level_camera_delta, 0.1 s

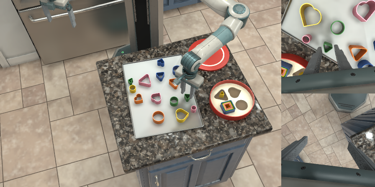R -478 1246 1242, 0 100 0, 94 0 -33, 128. L 151 1425 895, 0 100 0, -79 0 62, 39. Base. Camera 1481, -5 84 53, 100 6 0

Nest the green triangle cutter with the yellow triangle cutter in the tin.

R500500500 L500509501
